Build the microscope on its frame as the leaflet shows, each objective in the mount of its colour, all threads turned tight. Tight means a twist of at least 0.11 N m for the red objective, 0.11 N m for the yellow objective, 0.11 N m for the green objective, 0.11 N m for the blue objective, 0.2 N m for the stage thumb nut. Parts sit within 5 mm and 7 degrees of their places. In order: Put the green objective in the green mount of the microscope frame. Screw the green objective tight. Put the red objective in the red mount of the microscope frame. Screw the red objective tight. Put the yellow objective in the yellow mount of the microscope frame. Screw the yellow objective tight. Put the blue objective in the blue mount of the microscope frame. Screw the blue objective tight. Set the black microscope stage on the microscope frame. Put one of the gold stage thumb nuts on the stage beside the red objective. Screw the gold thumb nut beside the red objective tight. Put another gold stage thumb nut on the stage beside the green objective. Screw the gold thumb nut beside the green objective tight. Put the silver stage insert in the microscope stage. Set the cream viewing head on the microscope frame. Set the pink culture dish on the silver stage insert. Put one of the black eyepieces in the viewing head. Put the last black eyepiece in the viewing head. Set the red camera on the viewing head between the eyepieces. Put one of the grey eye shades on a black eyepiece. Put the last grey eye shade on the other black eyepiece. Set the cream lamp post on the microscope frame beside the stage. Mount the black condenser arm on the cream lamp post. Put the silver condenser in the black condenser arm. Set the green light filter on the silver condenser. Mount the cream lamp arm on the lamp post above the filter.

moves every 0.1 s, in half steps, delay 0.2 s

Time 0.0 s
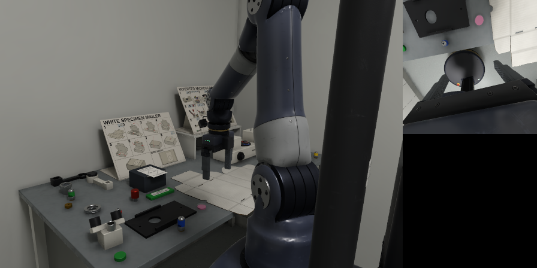C513 R511579456500600500560500580110e533466395

hold
R500494500
R500482500e500482500
R500466500e499464502
R500452500e501454498
R501450498e502456494
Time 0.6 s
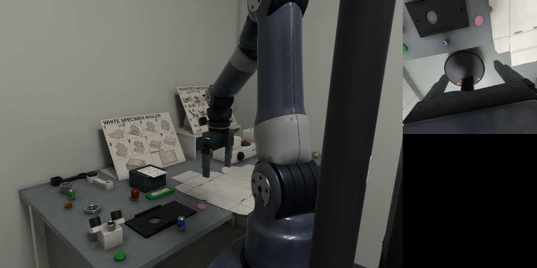C513 R510575456500600500560500580110e534462395

R500452500e501458496
R500456500e501460498
R502460501e500460500
R502464501e499460502
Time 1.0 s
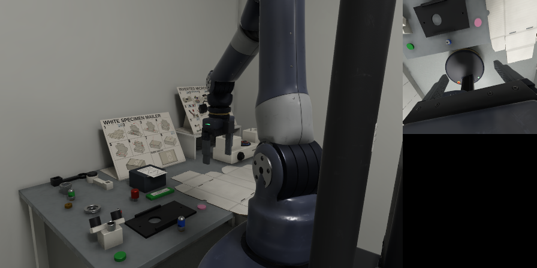C513 R510565456500600500560500580110e534453394

R500470500e498460508
R500484500e498472508
hold
hold
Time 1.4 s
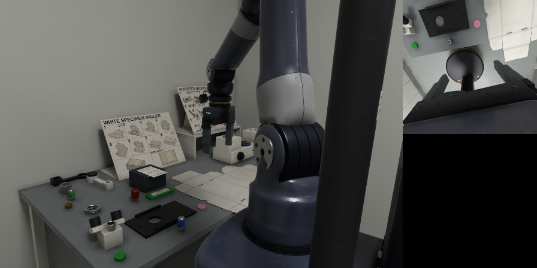C513 R510559456500600500560500580110e533445395

hold
hold
R500498500 E501500
E514505
E541516
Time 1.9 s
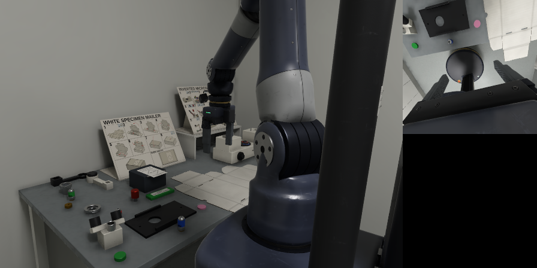C513 R511559456500600500560500580110e533446395

E575528
E602538
E613542
E605540
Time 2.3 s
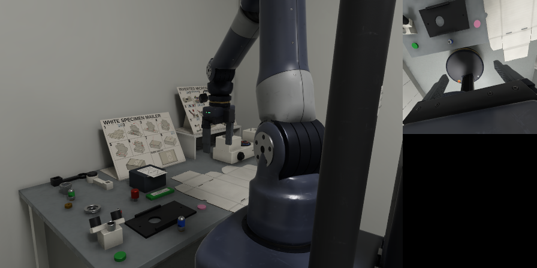C513 R510559456500600500560500580110e533446395

E579530
hold
hold
hold
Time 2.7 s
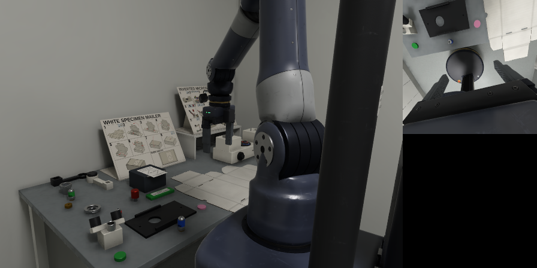C513 R510559456500600500560500580110e533446395

hold
hold
hold
hold
R480504487500498500485
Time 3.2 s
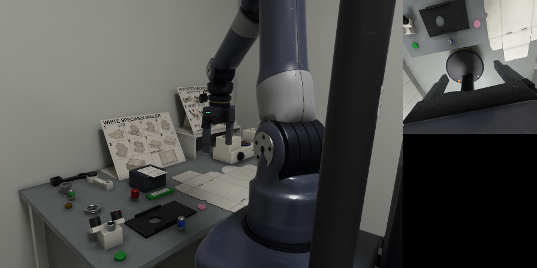C513 R510559456500600500560500580110e533446395

R456510476500496500460
R435514464500494500460
R422518457500494500460
R416520453500492500460
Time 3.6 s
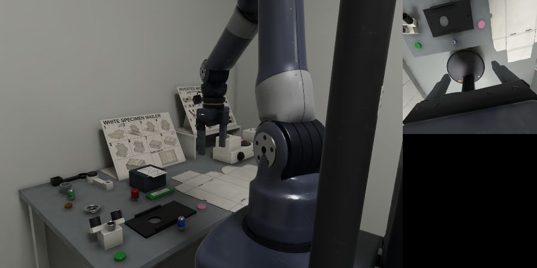C513 R502561451500600500557500582091e531446395

R414520453500492500460
R412520451500492503500
R412518451500492503500
R416518453498492501500
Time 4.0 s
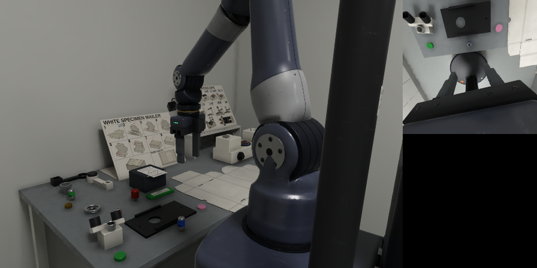C513 R483565441500600500553500585055e524447396

R414520453498492501500
R414520453501494502500
R414520453501494502500
R420518455498492501500
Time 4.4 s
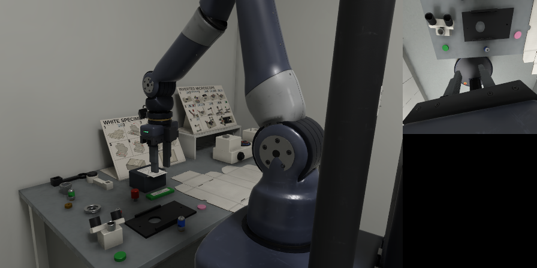C513 R465570430500600500548499588042e513450396

R427516460498492501500
R444512470
R461508479
R482502489
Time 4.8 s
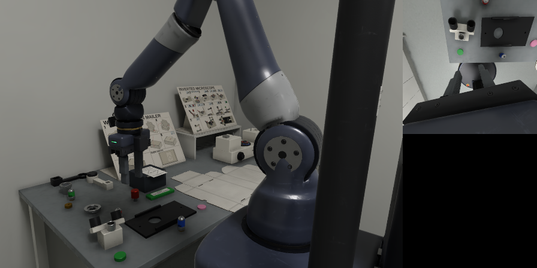C513 R449573421501600500544500590042e502454395

hold
hold
hold
hold
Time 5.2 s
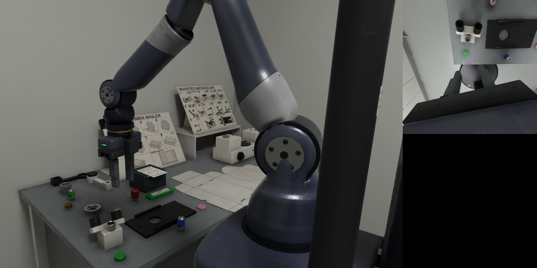C513 R447574420500600500544500590042e501454395

hold
hold
R503498500
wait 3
B502499500
B508494499
B517488497
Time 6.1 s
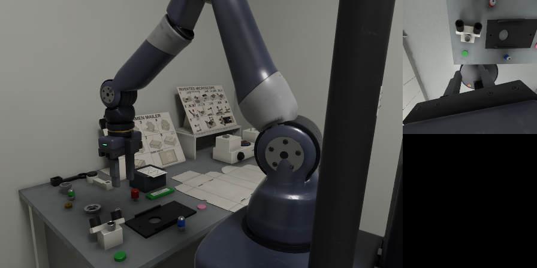C513 R447574420500600500544500590042e501454395

B527481495
B535476494
B542471493
B547467492
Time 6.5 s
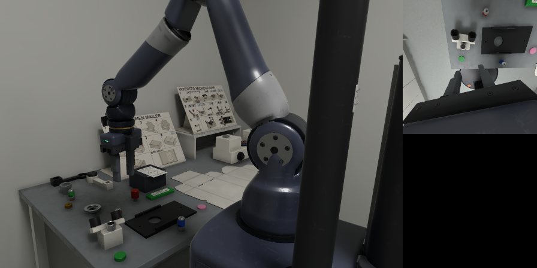C513 R444573433500600500545500589042e497454408

B551464491
B553463491
B555462491
B554462491
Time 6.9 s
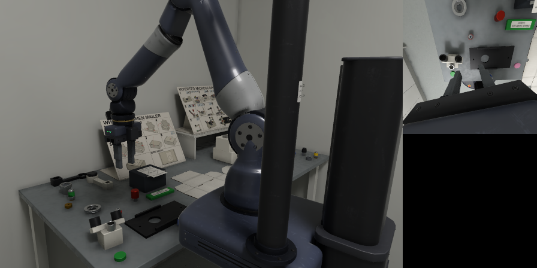C513 R437574461500600500547500588042e490454435

B551464491
B548467492
B543471493
B536475494
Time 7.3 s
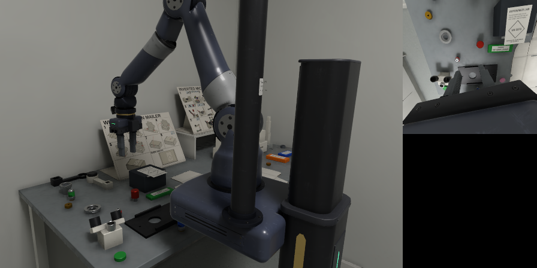C513 R431574491500600500550500587042e484454463

R503498497 B528480495
B519486497
B510493498
hold
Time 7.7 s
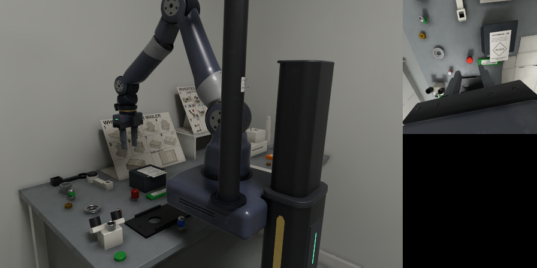C513 R428574508500600500551500586042e481454479

hold
hold
hold
hold
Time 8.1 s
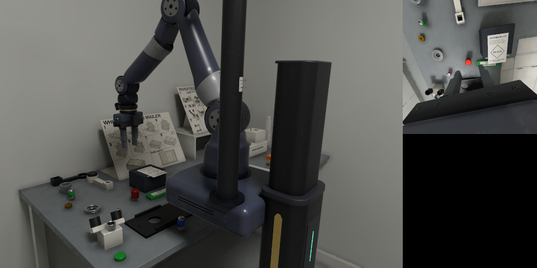C513 R428574508500600500551500586042e480454479

hold
R480508496
R456516493
R433526491500498500500
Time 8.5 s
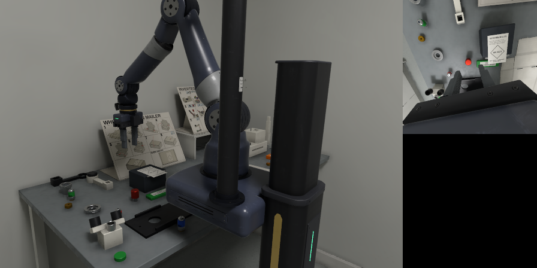C513 R427574508500600500551500586042e479455480

R420532489
R413536487500498500500
R410538487
R413540487500496503500
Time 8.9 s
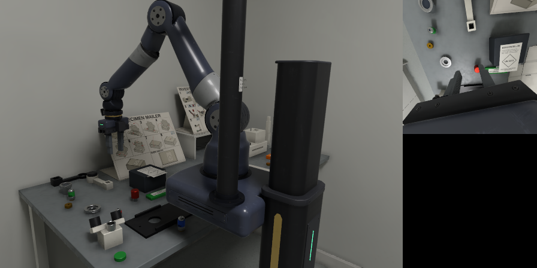C513 R410581506501600500550500587042e466464481

R417542488
R414544488
R417546488500498500500
R420550489
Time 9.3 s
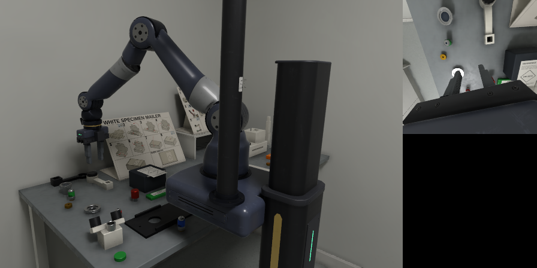C513 R391591503500600500549500587042e452477482

R428554489501498501500
R444554491
R461548495500498503500
R479534497
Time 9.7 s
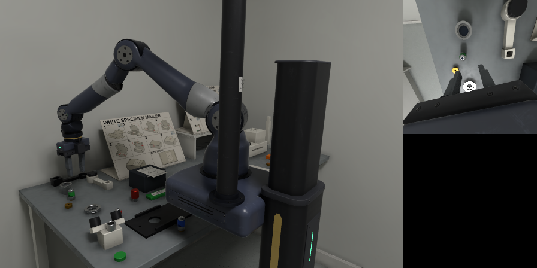C513 R375602500501600500547499588042e440493481

R496518498
R503504500
R503500500
hold
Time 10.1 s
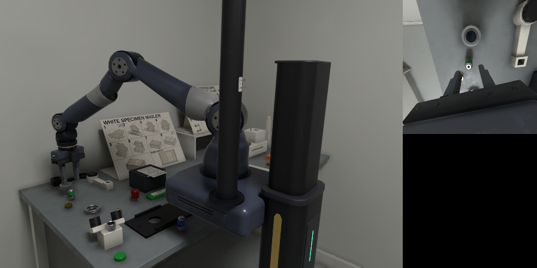C513 R372608500500600500547500589042e438498482

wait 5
R503522495
R503548492
R503558495
R501550499500500500500
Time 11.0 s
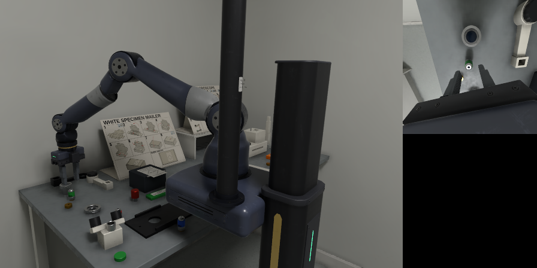C513 R372611499500600500547500588042e436501481

R503542500
R503530500
R503516500
hold
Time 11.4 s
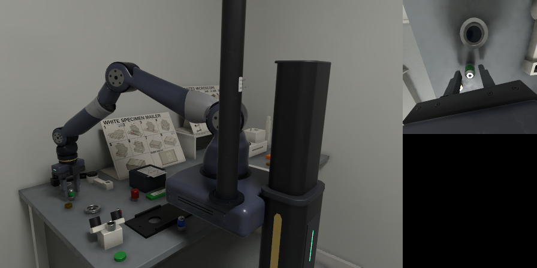C513 R372622498500600500547500588042e434508482

hold
R503498500500500500495
hold
R503498500500500500495
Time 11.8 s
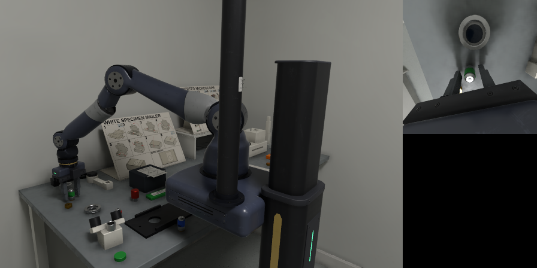C513 R372624498500600500547500588041e434509482

hold
R503496500500500500495
hold
R501498501500500500495
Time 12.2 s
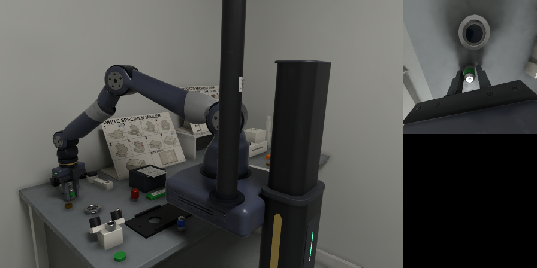C513 R372624498500600500547500588028e434509482

hold
R503498500499500501495
hold
R503498500501500501495
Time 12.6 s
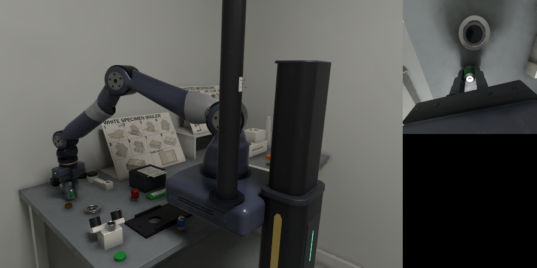C513 R372623499500600500547500589024e434509482

hold
R503498500500500500504
hold
hold
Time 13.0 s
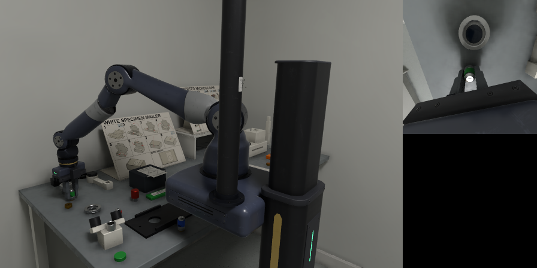C513 R372623499500600500547500589024e434508482

R505476503500496500500
R514452509500492500500
R534436526500482500500
R556436544500472500500
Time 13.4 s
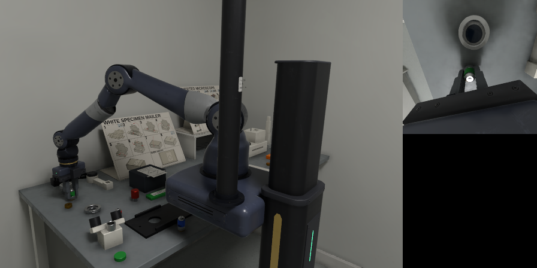C513 R373620499500600500545500589024e435504482

R571436558500468500500
R578442559500466500500
R579448561500466500500
R580452562501466499500
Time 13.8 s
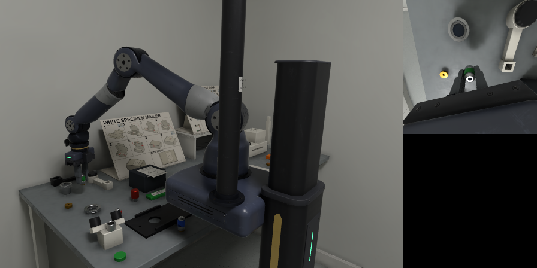C513 R385607509500600500526500597024e445489488

R579456564501468499500
R580456565499468499500
R583456565499466499500
R583458565500466500500
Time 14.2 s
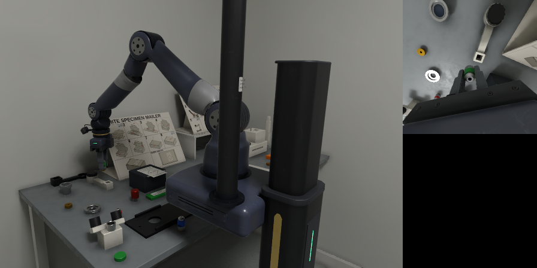C513 R401597523500600500501500600024e456478495

R582458564501466499500
R582460564501466499500
R577462562500468500500
R575466559500470500500
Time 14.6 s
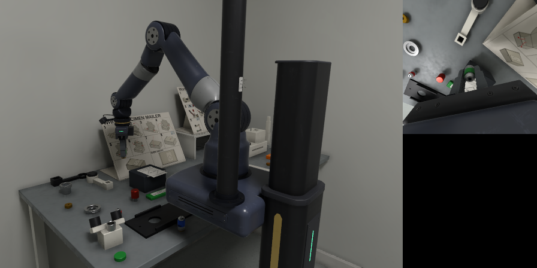C513 R419588537500600500476500597024e469470500

R558474547501480499500
R542482532501490499500
R522490515
hold
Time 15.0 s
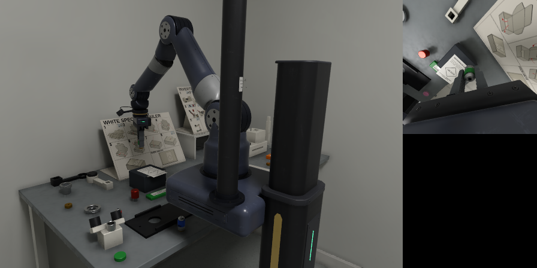C513 R432582549500600500458500591024e477467503

hold
R501498499
hold
B500497500
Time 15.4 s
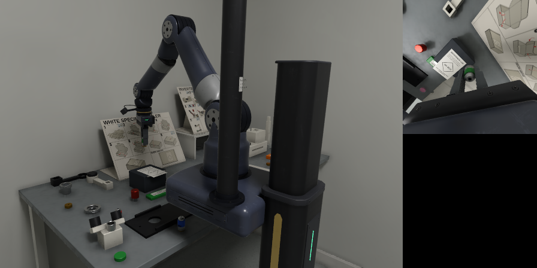C513 R434582550500600500458500591024e477467503

B500490500
B499479500
B499467499
B499456499
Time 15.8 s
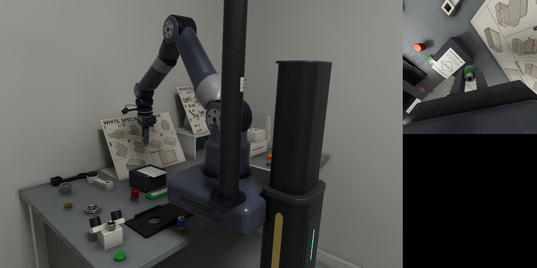C513 R436582553500600500458500591024e480467506

B499448499
B499442499
B499438499
B499435499
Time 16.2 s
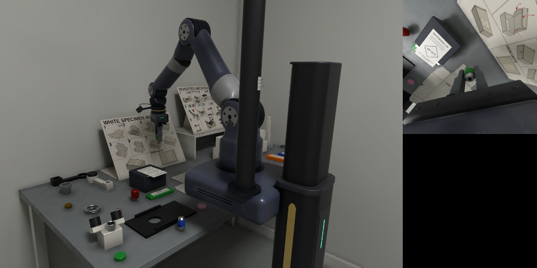C513 R452582569500600500458500591024e495467522

B499434499
B499435498
B499439499
B499444499
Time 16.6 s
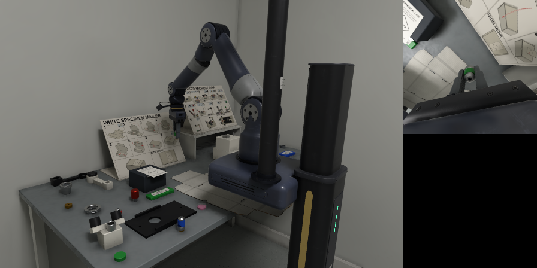C513 R472582591500600500458500591024e515467543

B499451499
B499460499
B500470500
B500481500
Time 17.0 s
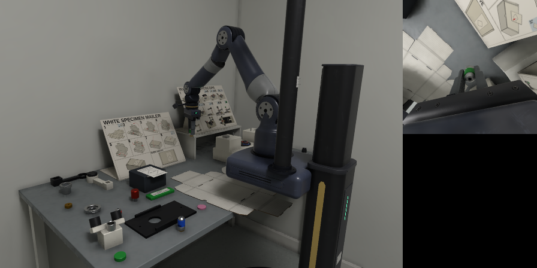C513 R487582607500600500459500591024e530467559

hold
hold
hold
hold
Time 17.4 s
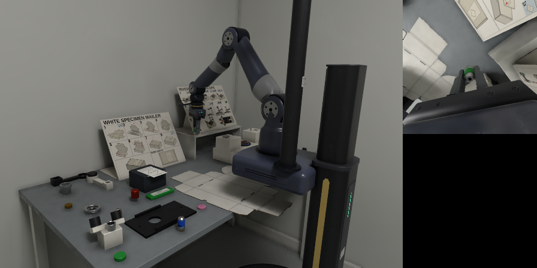C513 R490582610500600500459500591024e533467563

hold
R524488511500492500500
R547476525500482500500
R569466540500474500500
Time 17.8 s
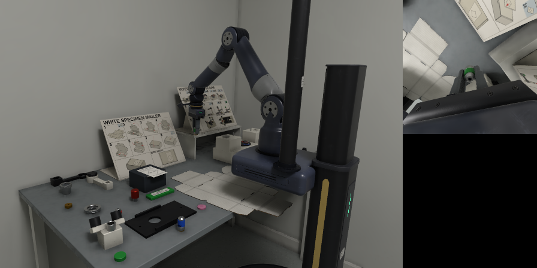C513 R492581611500600500457500590024e534466563

R583464549500468500500
R588464552500466500500
R590468551500466500500
R591472552501466499500
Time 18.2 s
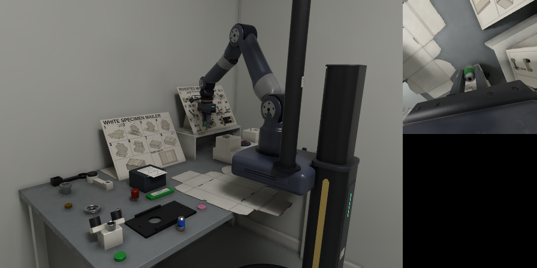C513 R508574621500600500438500578024e544463565

R591478552501466499500
R591484552500466500500
R593492554500464500500
R593506554500464500500
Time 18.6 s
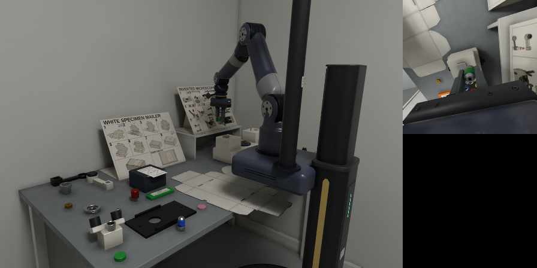C513 R528569633500600500420500560024e554462568

R590524551500466497500
R577548543501466499500
R561566537500466500500
R540572523500472500500
